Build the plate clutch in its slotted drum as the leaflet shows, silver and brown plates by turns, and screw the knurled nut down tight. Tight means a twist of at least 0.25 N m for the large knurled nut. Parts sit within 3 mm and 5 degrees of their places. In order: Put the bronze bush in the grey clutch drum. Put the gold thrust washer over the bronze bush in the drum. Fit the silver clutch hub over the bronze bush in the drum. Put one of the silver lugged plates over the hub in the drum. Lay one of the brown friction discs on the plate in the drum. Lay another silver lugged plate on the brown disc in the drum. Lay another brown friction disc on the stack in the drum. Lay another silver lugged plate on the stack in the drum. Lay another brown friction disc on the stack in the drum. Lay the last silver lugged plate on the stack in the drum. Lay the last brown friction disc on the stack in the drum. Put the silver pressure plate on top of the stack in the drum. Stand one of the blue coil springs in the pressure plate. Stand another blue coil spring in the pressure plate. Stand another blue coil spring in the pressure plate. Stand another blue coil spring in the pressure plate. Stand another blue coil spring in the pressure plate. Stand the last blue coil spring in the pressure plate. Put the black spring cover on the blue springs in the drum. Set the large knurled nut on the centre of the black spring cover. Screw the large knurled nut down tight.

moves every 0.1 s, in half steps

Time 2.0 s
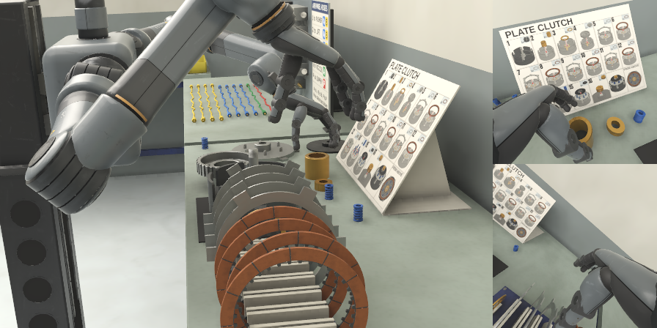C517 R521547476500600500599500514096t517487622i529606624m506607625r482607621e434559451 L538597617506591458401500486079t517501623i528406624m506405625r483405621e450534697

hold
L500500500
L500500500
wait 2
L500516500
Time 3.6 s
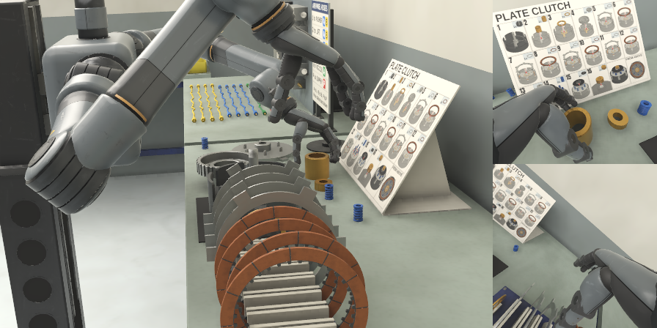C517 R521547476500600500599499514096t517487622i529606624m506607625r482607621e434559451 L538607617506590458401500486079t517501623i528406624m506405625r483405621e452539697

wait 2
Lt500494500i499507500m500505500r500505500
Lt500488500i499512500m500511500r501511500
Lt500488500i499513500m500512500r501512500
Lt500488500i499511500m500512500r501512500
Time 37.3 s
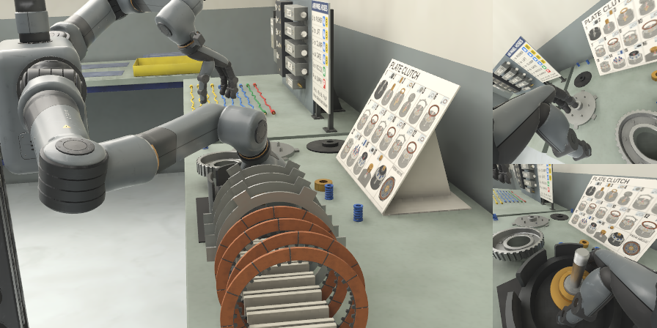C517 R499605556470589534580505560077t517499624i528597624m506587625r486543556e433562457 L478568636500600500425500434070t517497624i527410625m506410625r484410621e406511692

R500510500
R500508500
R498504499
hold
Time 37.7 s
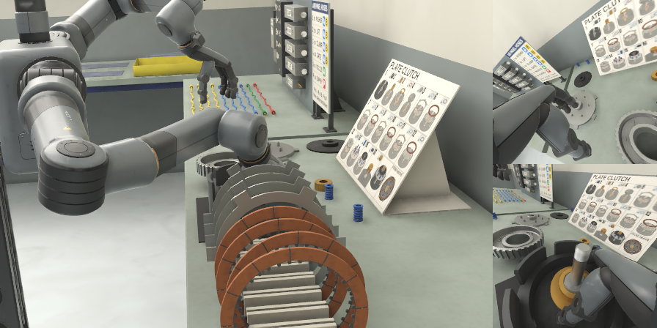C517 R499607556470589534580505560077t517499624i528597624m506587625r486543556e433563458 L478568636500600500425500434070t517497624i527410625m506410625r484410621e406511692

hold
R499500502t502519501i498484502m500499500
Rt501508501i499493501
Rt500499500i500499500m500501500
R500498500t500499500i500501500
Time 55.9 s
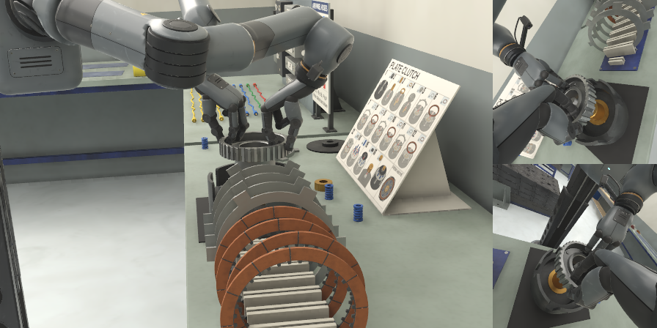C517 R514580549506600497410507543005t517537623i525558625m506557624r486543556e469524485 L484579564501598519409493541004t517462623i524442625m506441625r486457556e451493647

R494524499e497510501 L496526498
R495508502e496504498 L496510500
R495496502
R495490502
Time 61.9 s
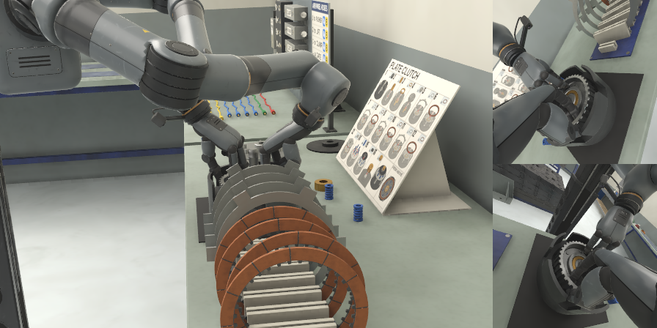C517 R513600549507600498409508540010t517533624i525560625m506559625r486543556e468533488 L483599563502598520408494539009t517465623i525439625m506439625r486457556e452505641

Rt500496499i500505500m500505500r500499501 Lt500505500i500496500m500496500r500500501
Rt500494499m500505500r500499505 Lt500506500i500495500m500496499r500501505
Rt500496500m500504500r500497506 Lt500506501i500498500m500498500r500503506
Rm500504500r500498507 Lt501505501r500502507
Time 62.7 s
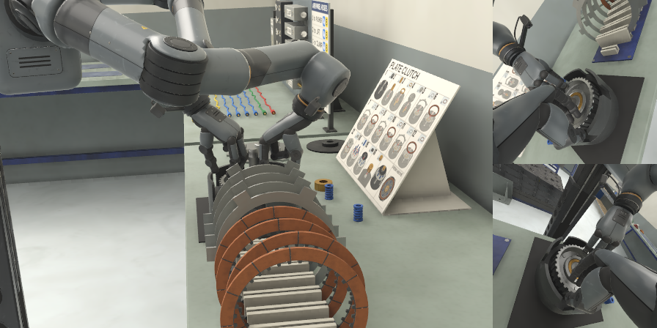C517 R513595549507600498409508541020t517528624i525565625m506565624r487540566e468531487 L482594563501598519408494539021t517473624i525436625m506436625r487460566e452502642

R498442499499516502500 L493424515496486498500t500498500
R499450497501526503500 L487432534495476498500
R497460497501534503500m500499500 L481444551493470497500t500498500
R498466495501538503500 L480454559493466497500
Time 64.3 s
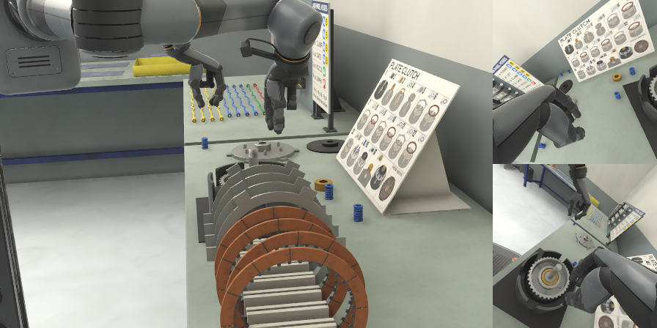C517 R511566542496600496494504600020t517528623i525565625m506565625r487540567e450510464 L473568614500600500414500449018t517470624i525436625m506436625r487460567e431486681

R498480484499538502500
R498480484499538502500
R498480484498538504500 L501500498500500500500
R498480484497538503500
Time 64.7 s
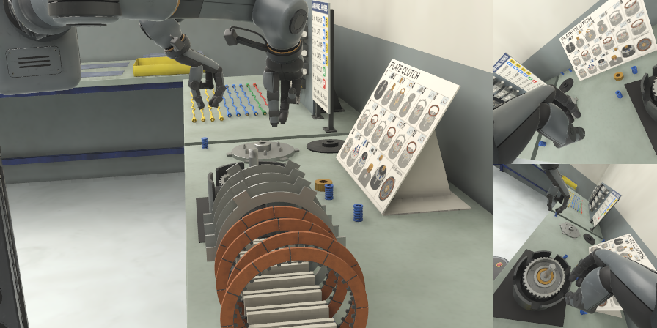C517 R510561538493600496523505597020t517528623i525565625m506565625r487540567e444499460 L473568614500600500414500448018t517470624i525436625m506436625r487460567e430486681

R498482484497538501500
R501484483497536501500
R502484481497536503500
R503484479497538503500
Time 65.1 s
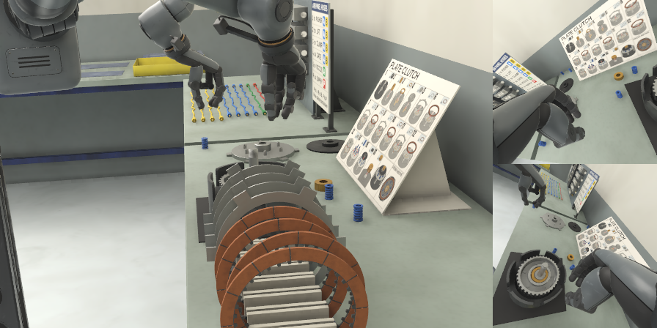C517 R510558534491599496549508587020t517528623i525565625m506565625r487540567e438485460 L473568614500600500414500448018t517470624i525436625m506436625r487460567e430486681

R505486480497538501500
R505488480496538500500
R505488480496538500500
R505492478496538500500e484458517
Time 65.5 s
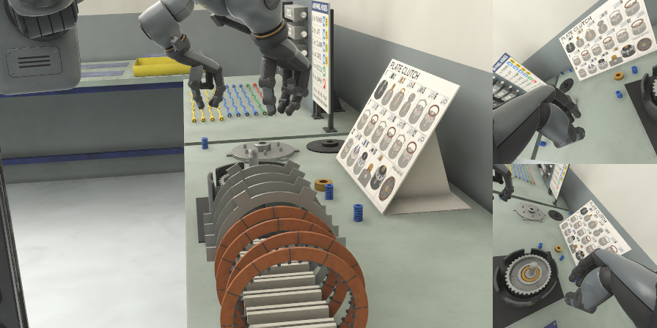C517 R511555530489599496570510571020t517528623i525565625m506565625r487540567e434472464 L473568614500600500414500448018t517470624i525436625m506436625r487460567e430486681

R508494477496538500500
R510494478496538500500
R510494478496536500500
R506496487498524499500
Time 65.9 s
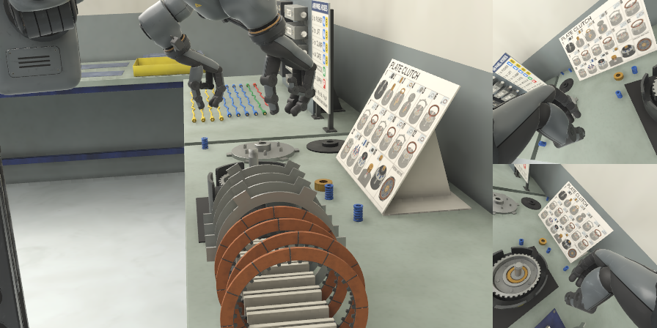C517 R513554525488599497588512547020t517528623i525565625m506565625r487540567e431465468 L473568614500600500414500448018t517470624i525436625m506436625r487460567e430486681

R502498496
hold
hold
R505500489497516501500
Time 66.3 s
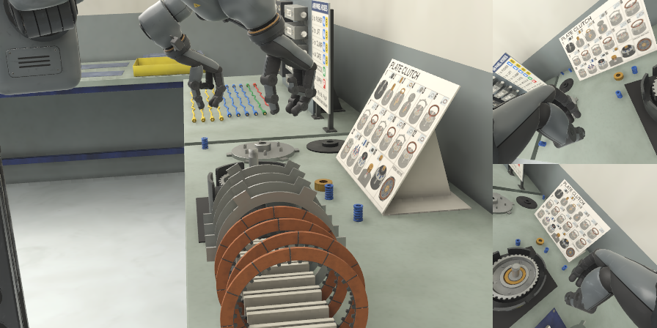C517 R514554525488599497589512544020t517528623i525565625m506565625r487540567e431464468 L473568614500600500414500448018t517470624i525436625m506436625r487460567e430486681

R509500480496532500500
R508500477496538500500
R507500479496538498500
R508500477496538498500e501488512
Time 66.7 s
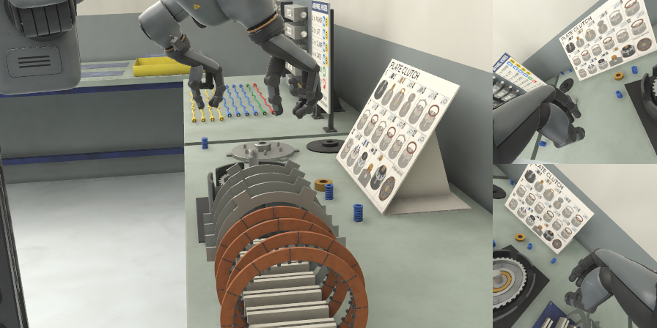C517 R515554520487599498598513517020t517528623i525565625m506565625r487540567e431462470 L473568614500600500414500448018t517470624i525436625m506436625r487460567e430486681

R507502475496538498500
R506504476496538498500
R506504476494538499500
R504504476494538499500
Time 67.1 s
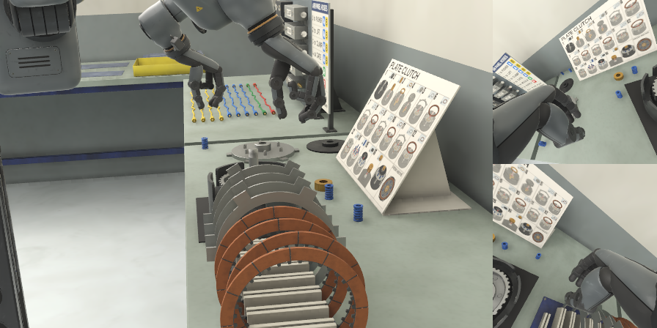C517 R517554515487599498598512487020t517528623i525565625m506565625r487540567e432461471 L473568614500600500414500448018t517470624i525436625m506436625r487460567e430486681

R503506475496536498500
R500506476497536497500
R496504474495538496500e507500503
R494504475495538498500e508498506
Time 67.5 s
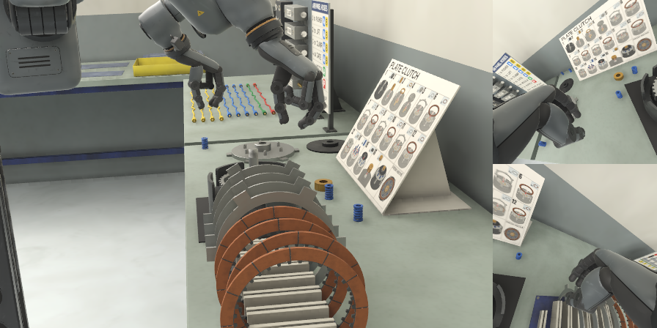C517 R517556510489599499592510463020t517528623i525565625m506565625r487540567e434462471 L473568614500600500414500448018t517470624i525436625m506436625r487460567e430486681

R491504476496538498500
R489504475496538498500
R487502476496536498500
R484502477497536497500
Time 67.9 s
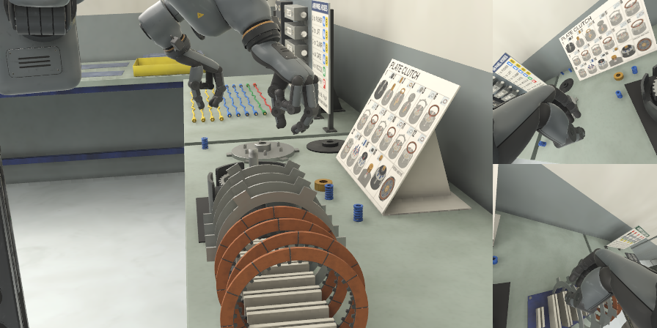C517 R515556504490600500578508438020t517528623i525565625m506565625r487540567e435463472 L473568614500600500414500448018t517470624i525436625m506436625r487460567e430486681

R484502477495538496500
R482504477495538496500e506498505
R480504476497538497500e504494506
R479504478497538497500e503496503
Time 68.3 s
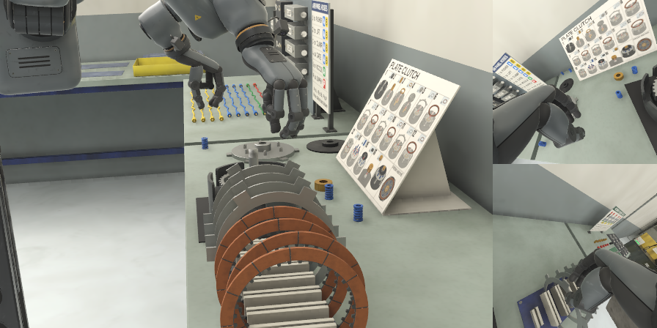C517 R511557499494600500558504418020t517528623i525565625m506565625r487540567e436462472 L473568614500600500414500448018t517470624i525436625m506436625r487460567e430486681

R477504479497538497500
R477504479499536497500
R477506479499536497500
R475510478497538497500
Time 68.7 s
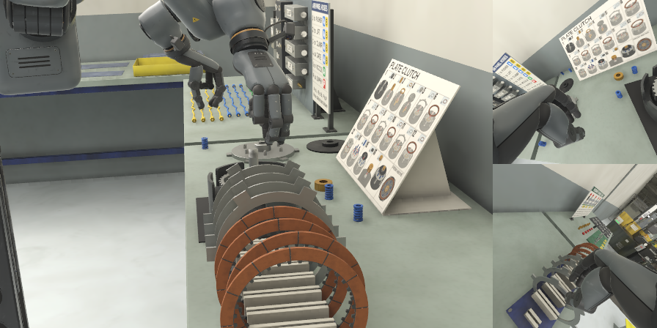C517 R506558495497600501532502405020t517528623i525565625m506565625r487540567e436462472 L473568614500600500414500448018t517470624i525436625m506436625r487460567e430486681

R476514480498536495500
R482514485500528496500
R489514491501520498500e509508500
R495508498500512500500
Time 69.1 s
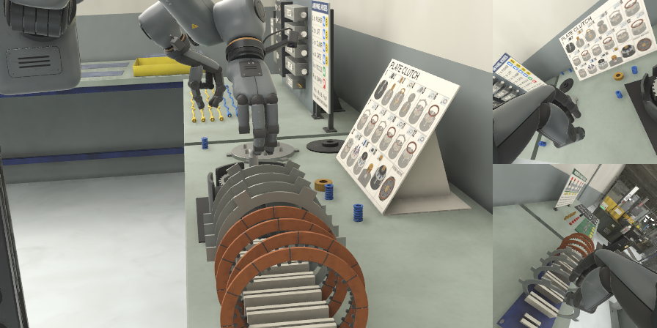C517 R502562491500600501510501400020t517528623i525565625m506565625r487540567e437464472 L473568614500600500414500448018t517470624i525436625m506436625r487460567e430486681

hold
R500500500
hold
hold
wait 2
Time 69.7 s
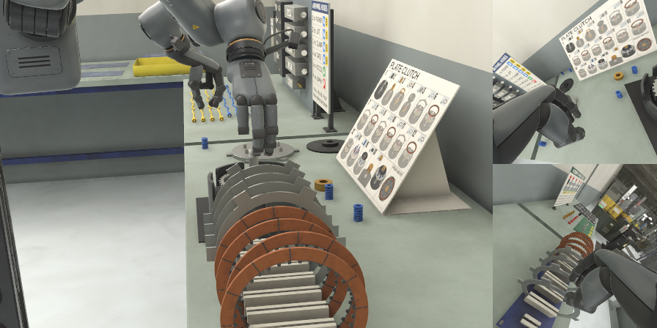C517 R502562491500600501509501400020t517528623i525565625m506565625r487540567e438465472 L473568614500600500414500448018t517470624i525436625m506436625r487460567e430486681

R500518500
R501534498498500499500
R502534496
R503526497
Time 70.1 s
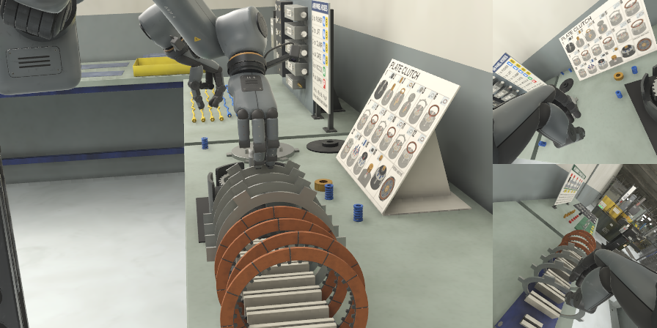C517 R503568491500600500509500400020t517528623i525565625m506565625r487540567e441467471 L473568614500600500414500448018t517470624i525436625m506436625r487460567e430486681

R500524500
R499520502
R500512500
R500504500
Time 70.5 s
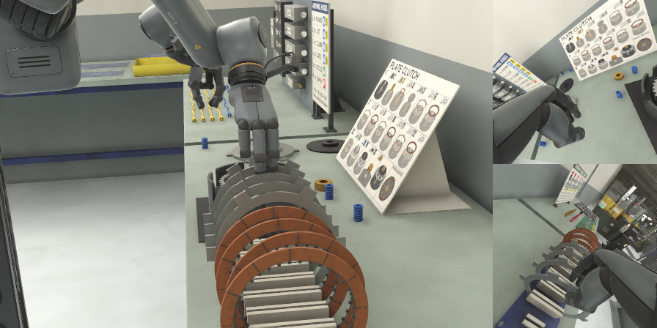C517 R503572491500600500509500400020t517528623i525565625m506565625r487540567e443467473 L473568614500600500414500448018t517470624i525436625m506436625r487460567e430486681

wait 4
R500500500
hold
hold
Rt500505500i499495500m500494500
hold
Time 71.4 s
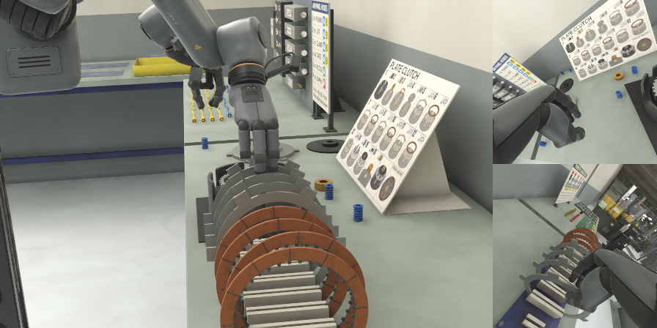C517 R503572491500600500509500400015t517531624i525562625m506562625r487540567e443467473 L473568614500600500414500448018t517470624i525436625m506436625r487460567e430486681

Ri499494500m500494500
Rt500504500i499494500m500494500
Rt500504500i499494500m500494500
Rt500504500i499494499m500494499
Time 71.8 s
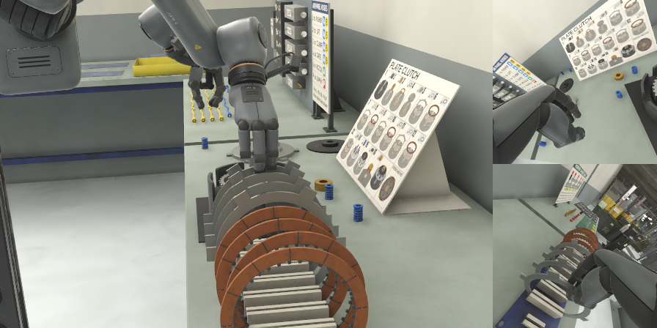C517 R503572491500600500509500400002t517536624i524555625m506554625r487540567e443467473 L473568614500600500414500448018t517470624i525436625m506436625r487460567e430486681

Rt500504500i500495499
Rt501506498i500496499m500496498
Rt503522491i499489496m500490495r500500498
Rt505535482i499482491m500483490r500500497
Rt506537478i498480489m500481488r500500497
Rt506538478i498479489m500480488r500500497
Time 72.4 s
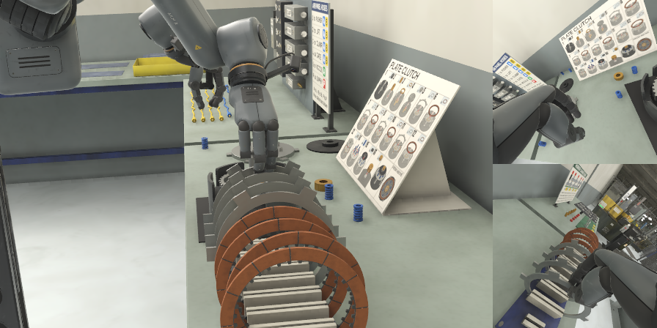C517 R503572491500600500509500400000t517539623i524552624m506552624r487540563e443467473 L473568614500600500414500448018t517470624i525436625m506436625r487460567e430486681

Rt506537479r500500497
Rr500500497
Rr500500497
hold
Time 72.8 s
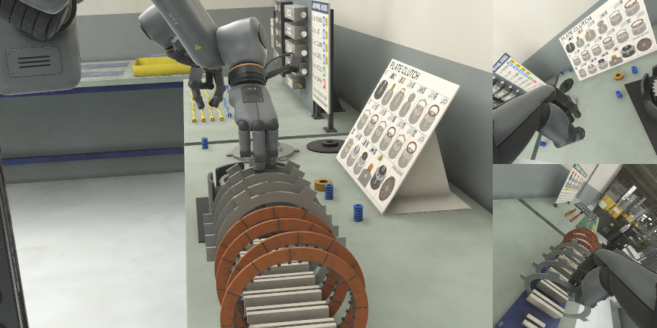C517 R503572491500600500509500400000t516539623i524552624m506552624r487540560e444467473 L473568614500600500414500448018t517470624i525436625m506436625r487460567e430486681

Rr500501497 Li500499500
Lt514494499i501487501m500495502r500500501
Lt538478492i503464498m500472505r500501516
Rt507537479r500501499 Lt548460477i506441486m500441498r499474547
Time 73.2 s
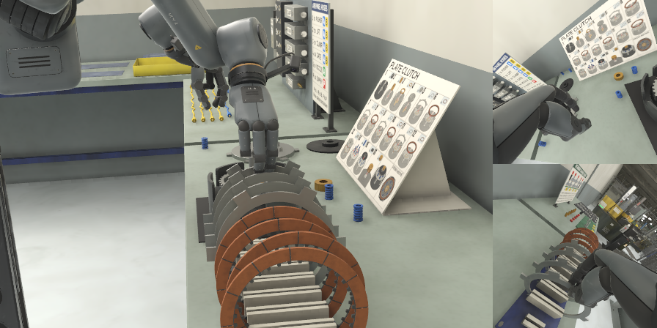C517 R503572491500600500509500400000t516539623i524552624m506552624r487541557e444467473 L473568614500600500414500448028t546458621i528410625m506417630r487461578e430486681

Lt534448463i506443476m500429482r494423545
Lt502447459i504463477m500444473r492404514
Lt488465472i502482485r493429485
Lt491487490i501495496m500493494r497471483
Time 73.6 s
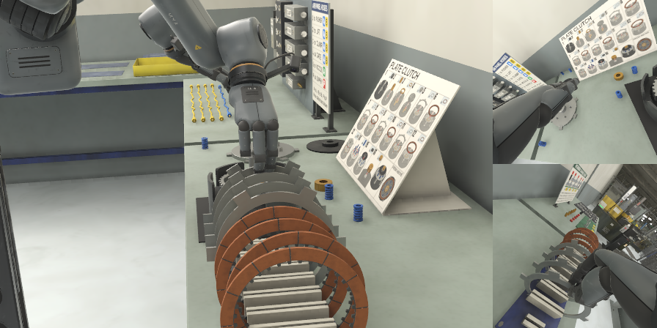C517 R503572491500600500509500400000t516539623i524552624m506552624r487542557e444467473 L473568614500600500414500448029t565402577i533361601m506350606r479368608e430486681

Lt495499501i500503503m500510508r499491492
Lt496508510i499509509m500555523r502522513
Lt489514515i498521516m500597498r507576512
Lt480519515i497523515m500590455r508598474
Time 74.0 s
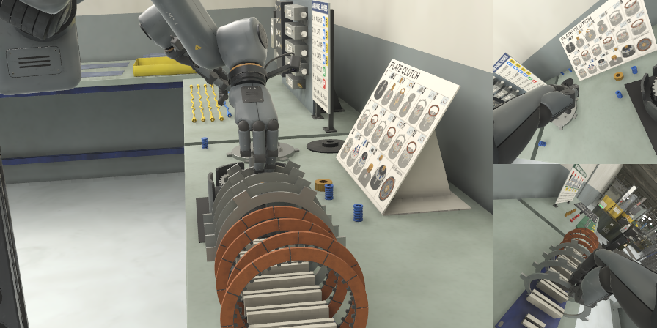C517 R503572491500600500509500400000t516539623i524552624m506552624r487542557e444467473 L473568614500600500414500448000t553410588i531376613m506433618r484417619e430486681

Lt480516511i498517510m500550443r505569441
Lt488507502i499510505r501524449
Lt494504501m500501489
Lt497502499m500500494r500499494
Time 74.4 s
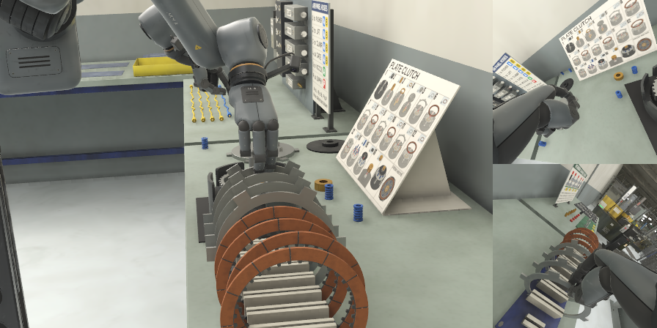C517 R503572491500600500509500400000t516539623i524552624m506552624r487542557e444467473 L473568614500600500414500448000t537421594i530390621m506461569r487463560e430486681

R500496500 L498496499499498502500m500499495
R500476500 L495484496492494503500t499501501
R499452502 L492474490485490504500t500500501
R502426505e464490484 L480474480477486507500
